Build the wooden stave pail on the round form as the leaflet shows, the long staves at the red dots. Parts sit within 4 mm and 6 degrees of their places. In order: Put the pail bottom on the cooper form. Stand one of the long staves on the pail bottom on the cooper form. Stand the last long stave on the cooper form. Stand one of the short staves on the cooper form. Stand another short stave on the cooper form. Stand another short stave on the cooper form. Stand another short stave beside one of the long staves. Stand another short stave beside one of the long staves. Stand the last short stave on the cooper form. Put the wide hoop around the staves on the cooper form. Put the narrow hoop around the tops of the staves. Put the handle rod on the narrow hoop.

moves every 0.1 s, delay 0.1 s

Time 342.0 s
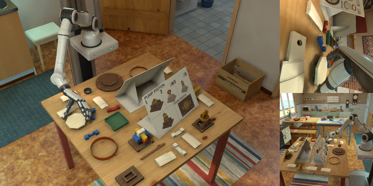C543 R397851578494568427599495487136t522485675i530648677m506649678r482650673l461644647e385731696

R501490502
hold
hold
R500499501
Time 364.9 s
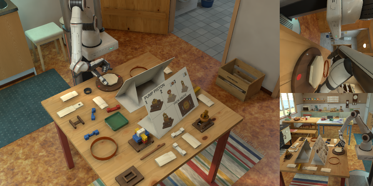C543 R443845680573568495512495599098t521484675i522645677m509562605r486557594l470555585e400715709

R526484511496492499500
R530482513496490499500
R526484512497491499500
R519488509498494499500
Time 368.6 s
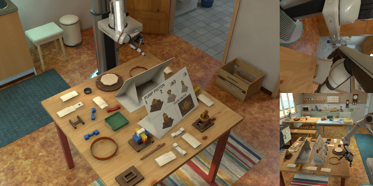C543 R509836756574567502496502600098t521484675i522645677m509562605r486557594l470555585e459709787

B501523472
B501528466
B501533460
B501537455
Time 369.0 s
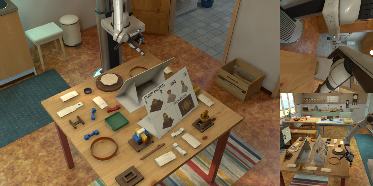C543 R509836756574567496504502600098t521484675i522645677m509562605r486557594l470555585e462709792

B502542448
B503545444
B503550439
B503553435
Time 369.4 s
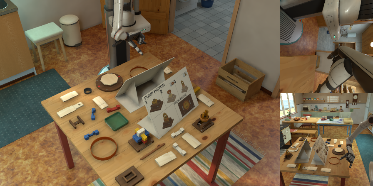C543 R509835758573567484520502598098t521484675i522645677m509562605r486557594l470555585e468709800

B504556430
B504560426
B504561425
B505563422
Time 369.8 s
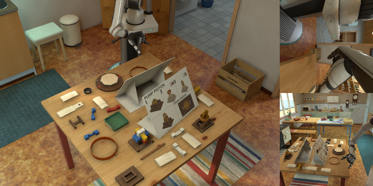C543 R509835759568567469540502592098t521484675i522645677m509562605r486557594l470555585e478709809

B505565421
B505567418
B505568416
B505568416
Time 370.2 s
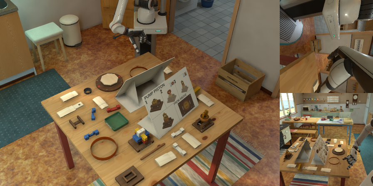C543 R510835761558567454561502579098t521484675i522645677m509562605r486557594l470555585e492709817

B505566418
B505566418
B505566419
B505564421
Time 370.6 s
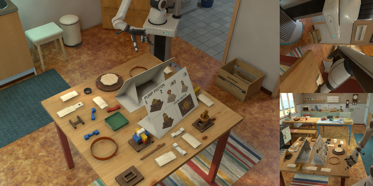C543 R512835762544567440579502561098t521484675i522645677m509562605r486557594l470555585e509709821

B505563422
B505560425
B504558429
B503554433
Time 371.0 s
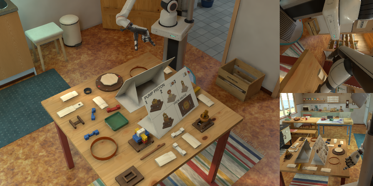C543 R513835763529567432591502540098t521484675i522645677m509562605r486557594l470555585e524709821

B503551437
B503547442
B502542448
B501538452
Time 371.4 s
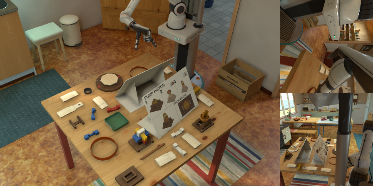C543 R515835763515567427598502522098t521484675i522645677m509562606r486557594l470555585e536709818

B501533459
B501529465
B501525470
B501519477
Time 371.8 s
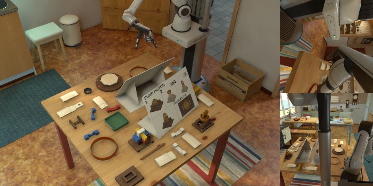C543 R516836764505567426600502509098t521484675i522645677m509562605r486557594l470555585e544709815

B500513484
B500507491
hold
hold
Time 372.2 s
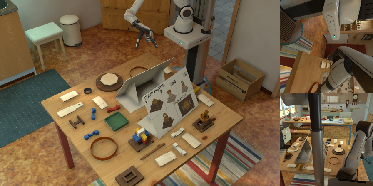C543 R516836764502567426600502504098t521484675i522645677m509562605r486557594l470555585e547709813

hold
hold
hold
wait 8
R504499499501497501500t500508502i500496501
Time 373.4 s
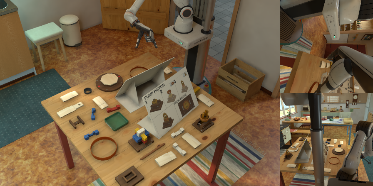C543 R516836764502567426600502504098t521484675i522645677m509562605r486557594l470555585e547709813

R507499496502493503500t500513502i500491501
R512498493503486505500t500515501i500489500
R517498491504481507500t500511500i500494499
R522497488505476508500t500509500
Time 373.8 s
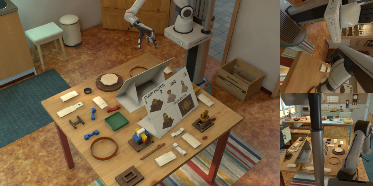C543 R520835762509570429598507519077t522499677i522632680m509562605r486557594l470555585e549708811

R525497488506472509500t500510500i500495499
R525497489506471509500t500510500i500490500
R524497490506470508500t500509500i500490500
R523497491506470507500t500509500i500489500
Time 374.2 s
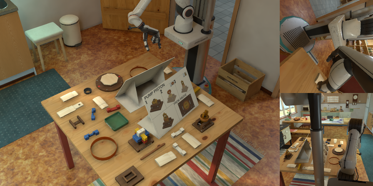C543 R532835757526578443580516558061t522511677i522624678m509562606r486557594l470555585e558705803

R523497492506470507500t500509500i500490500
R522497494506471506500t500497500i500501500
R522496494506471505500t500503499i500496499m500500499r500500499l500500499
R521496494507470505500t500500499m499500500r499500500
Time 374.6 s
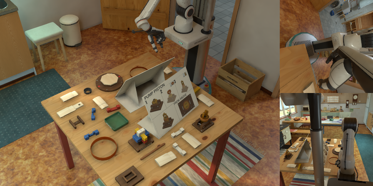C543 R542834755538586465544516588052t521516677i522617679m509562605r486557594l470555585e566703795

R521496495508470505500t500504500m500500501r500500501
R520495495508471504500t500502500m500500501r500500501
R520495495508471503500t500509500i500492500m501500497r500500498l501500498
R520495494509470503500t500501500i500499501m500500499r500500499l501500500
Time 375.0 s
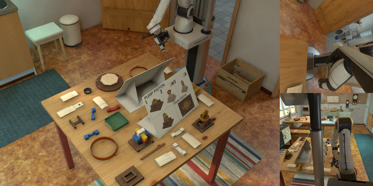C543 R551832754541591495498507600046t522520677i522612677m509562606r486557594l470555584e574702789

R520494493510470503500t500504500i500497500
R521493491510471502500t500498500i500503500m500500502r500500501
R521492490510472502500l500500501
R522492488511472502500
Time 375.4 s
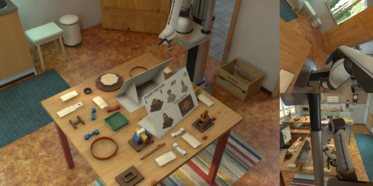C543 R560829752533591526454491588041t522523677i522609678m509562605r486557594l470555584e582703782

R524492485511472502500
R526493480511472501500
R529494475511471499500
R530496468511471497500
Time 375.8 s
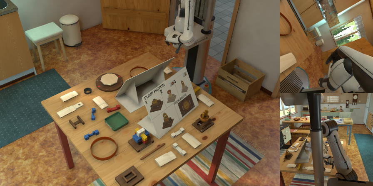C543 R569825745512585551421477557043t522522677i522610678m509562606r486557594l470555585e593706774

R529499463510472496500
R527505456510472494500
R524510451510472493500
R518515448509473492500
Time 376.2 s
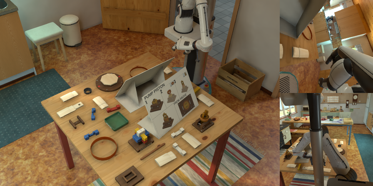C543 R581825727491575566404476514043t522522677i522610678m509562606r486557594l470555585e605714763

R514520445509473491500
R507526443510472492500
R502530443510472493500
R498534447509474494500
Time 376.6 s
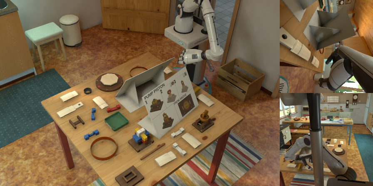C543 R585834702469565570406489469043t522522677i522610678m509562606r486557594l470555585e614727752

R495536454508477496500
R494534465506482497500
R495528477503488498500
R496519489500493498500
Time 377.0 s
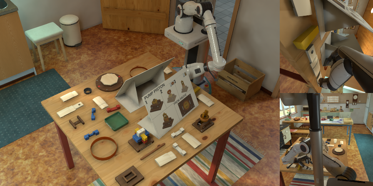C543 R583849684451556566419499441043t522522677i522610678m509562606r486557594l470555585e618743742

R497512497
R498505501
hold
R499499501
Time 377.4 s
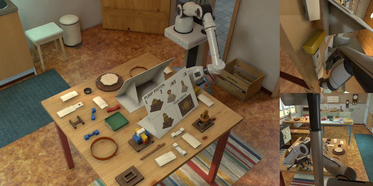C543 R582853681449557564422500438043t522522677i522610678m509562606r486557594l470555585e618746740

R499500501500500500500
hold
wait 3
R499499502
hold
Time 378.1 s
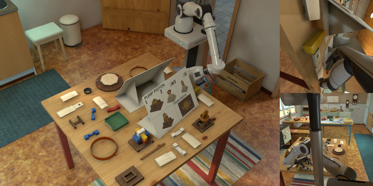C543 R582853681449557564422500438043t522522677i522610678m509562606r486557594l470555585e618746740

hold
hold
R500500501
R500502500
R501504500
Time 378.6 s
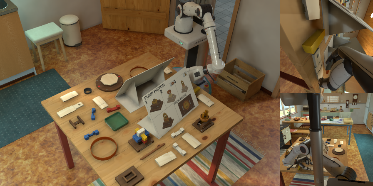C543 R582853682449557564422500438043t522522677i522610678m509562606r486557594l470555585e618746740

R502504500499500500500
R502504500
R501505500
R500505500500501500500
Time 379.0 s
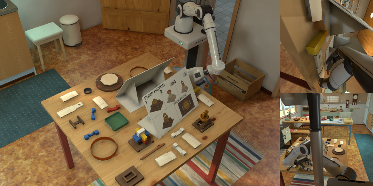C543 R582855681449558564422500438043t522522677i522610678m509562606r486557594l470555585e618748740

R500505500
R500505501
R500505502
R500504501
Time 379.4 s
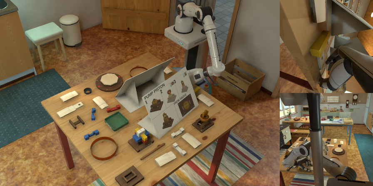C543 R582858681449557564421500438043t522522677i522610678m509562606r486557594l470555585e618750739

R500505501i499500500
R500499501
R499498502
Rt503500500
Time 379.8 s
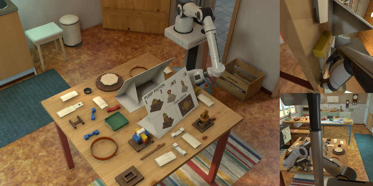C543 R583859681449557565421500438043t519522676i521610678m509562606r486557594l470555585e619751738

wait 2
Rt503500500
Rt502505500i501496500
Rt501510500i500491500
Rt501513500i500488500
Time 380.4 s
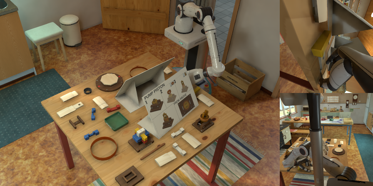C543 R582859681450557564421500438042t521522676i521610678m509562606r486557594l470555585e618751739

Rt501502500i500499500
Rt502510498i502491498m500500497r500501498l500500498
Rt503521495i503479495m500499495r500500496l501500496
Rt503530493i503471493r500500496l501501496
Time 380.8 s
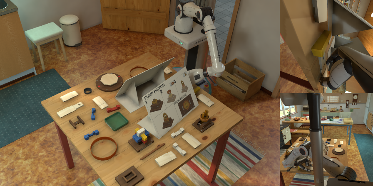C543 R582859681450557564421500438033t520529676i522604678m509562604r486557593l469556583e618751739

Rm500500495r500500496l501501496
Rt503530493i504469492m500500495r500500496l501501496
Rr500501496
Rm500500496r500501496l500501497
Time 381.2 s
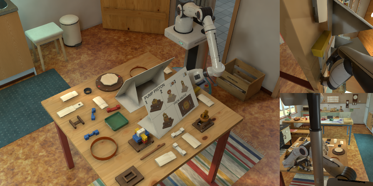C543 R582859681450557564421500438031t520530676i521603677m509561597r486557587l470557578e618751739

Rt503531493m500500496r500501496l500501497
hold
R500498501m500501496r499501496l500501497
R500494502
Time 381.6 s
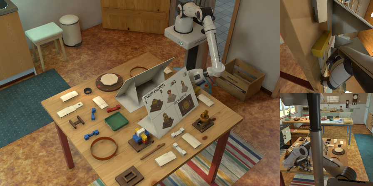C543 R582859681450557564421500438031t520530676i522603677m509561593r486558583l470558575e618751739

R499487504498501501500
R499476511495504502500i503470492m500502498r500502499l500501499
R498466521492508503500
R495456532488512505500
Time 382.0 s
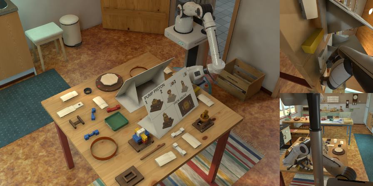C543 R582852684451560563419495442032t521530676i521603677m509564589r486559580l469559573e618746741

R489450540484515507500r500502499
R481448543481516508500
R473448543479516507500
R464452538478515505500
